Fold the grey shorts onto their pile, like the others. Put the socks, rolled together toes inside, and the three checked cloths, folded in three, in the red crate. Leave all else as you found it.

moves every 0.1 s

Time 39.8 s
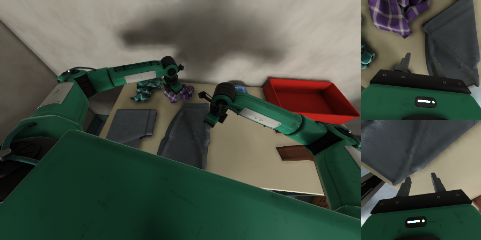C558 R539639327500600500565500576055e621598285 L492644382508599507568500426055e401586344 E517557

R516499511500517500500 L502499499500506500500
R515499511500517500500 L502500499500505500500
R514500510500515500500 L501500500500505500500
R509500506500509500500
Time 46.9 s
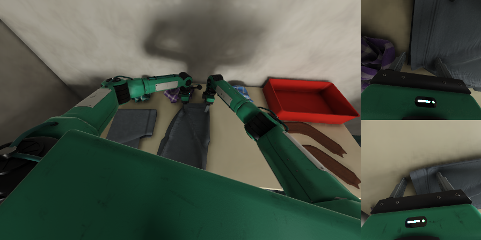C557 R546677389489599493489492401080e577605305 L512676391509599490487491401080e431599348 E517557

hold
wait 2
R500504497498500500492 L500504498498500500493
R500504495498500500484 L500504497498500500485
R500504494 L500504495
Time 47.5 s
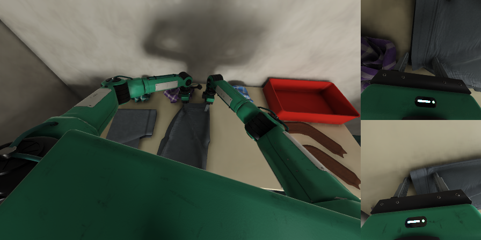C558 R546677388490599493489492401065e577605304 L512676391509599490488492401065e431599347 E517557

R500503491498500501491 L499504491499500500490
R500503490 L499504490
R500503490498500501490 L499503490498501500490
R500503491 L500503491497500500490
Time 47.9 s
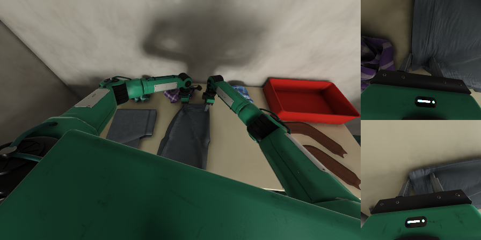C558 R546677386489599492489491401048e579607303 L512677389509599491487492401047e429599347 E517557

R500503492499500500490 L500503492497500500490
R500503492499500500490 L500503492498500501490
R501502493499500500492 L500503492499500501492
R501503494 L500503492
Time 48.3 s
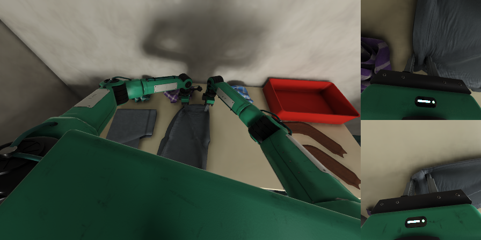C557 R546677384489599491489490401030e581608302 L512677387509599490488491401031e429599347 E517557

R500503495500500500490 L499502494499500500490
R500503494 L499502494499500500490
R501503494500500500492 L498503495499500500493
R501503494 L498503495
